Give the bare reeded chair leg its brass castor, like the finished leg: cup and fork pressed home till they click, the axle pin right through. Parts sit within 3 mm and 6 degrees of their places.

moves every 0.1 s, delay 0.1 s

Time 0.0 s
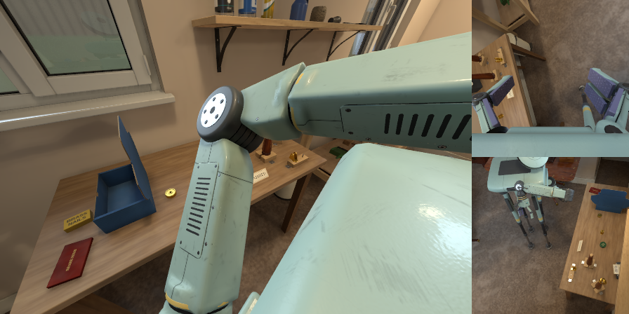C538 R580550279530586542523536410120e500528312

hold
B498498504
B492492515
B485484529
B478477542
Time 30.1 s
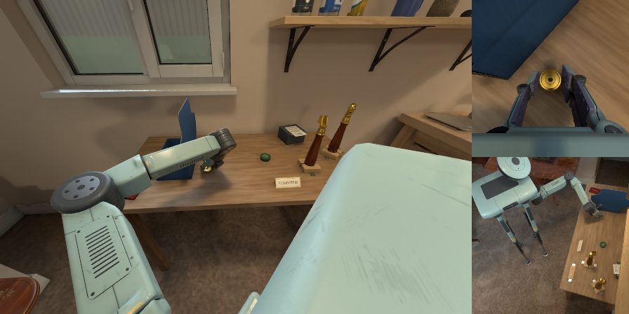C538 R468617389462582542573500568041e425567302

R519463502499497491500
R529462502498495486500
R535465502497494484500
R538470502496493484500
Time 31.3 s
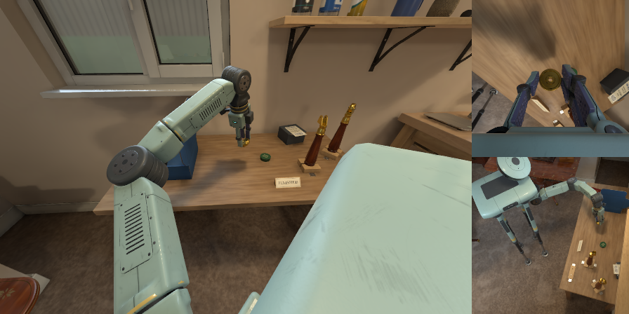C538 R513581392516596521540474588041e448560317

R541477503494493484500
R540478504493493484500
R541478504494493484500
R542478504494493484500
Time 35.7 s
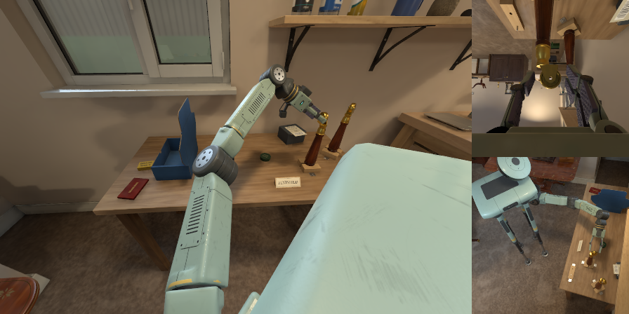C538 R581559398582556505494500600056e486567328

R482498483501502503468
R490512472501503506500
R500524463501504508500
R509531461501505508500
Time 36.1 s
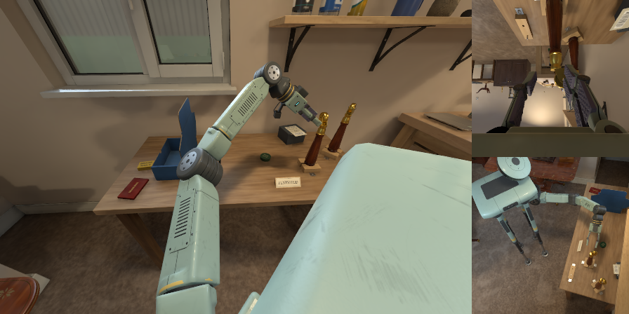C538 R576563386578563503498497600042e475571328

R516533463501506509500
R525535470500506509500
R533535478500505508500e521509503
R538534484500505507500
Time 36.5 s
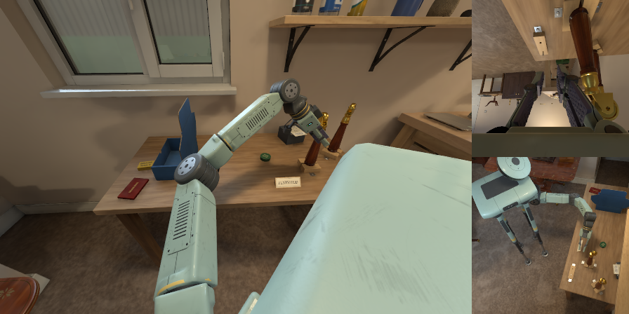C538 R586578373570572499506496600024e477576328

R541534488500505507500
R541531492500505506500
R542531494500505506500
R544531496499504506500
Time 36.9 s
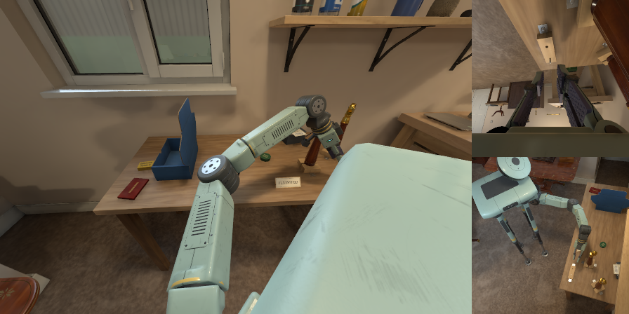C538 R605592369562578493514498599024e495577329

R543529498499504505500
R536524499500503504500
R527518500500502503500
R514509500
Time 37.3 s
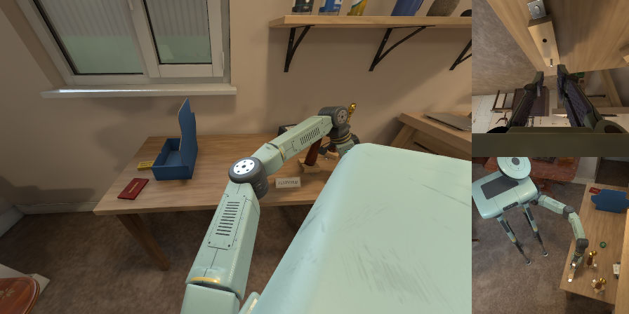C538 R620603368556582488519501598024e514576325

hold
hold
hold
hold
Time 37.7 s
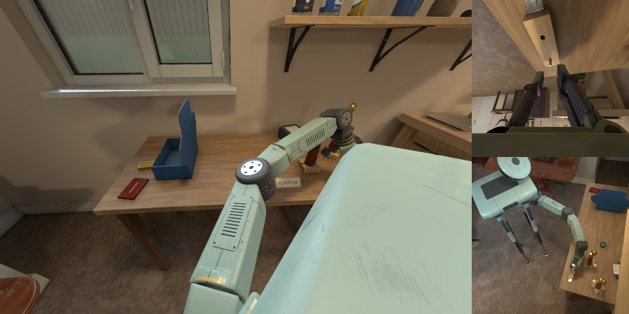C538 R621604368556582489519500598024e515576325

R503506500
R506513500
R509518499
R509518499
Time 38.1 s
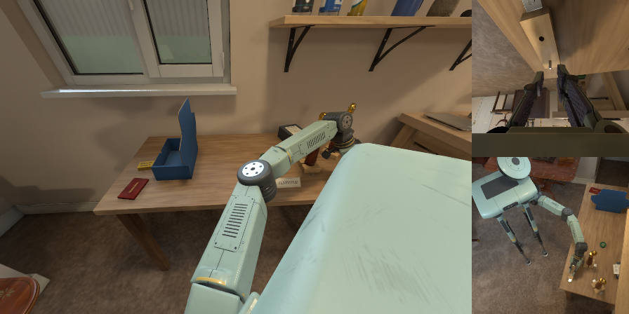C538 R624608368556582489519500598024e517578324

R507515498
R505510498
R503505499
R501502500
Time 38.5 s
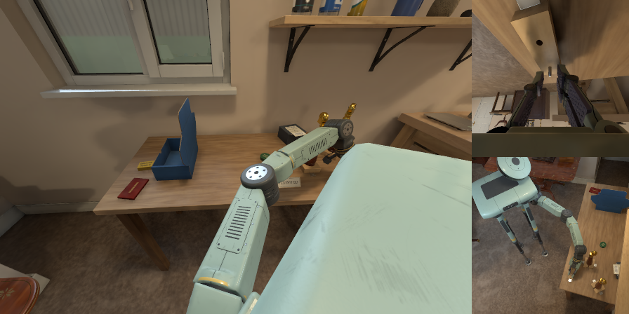C538 R626613367556582489519500598024e519580324

hold
hold
R500500500500500500476
hold
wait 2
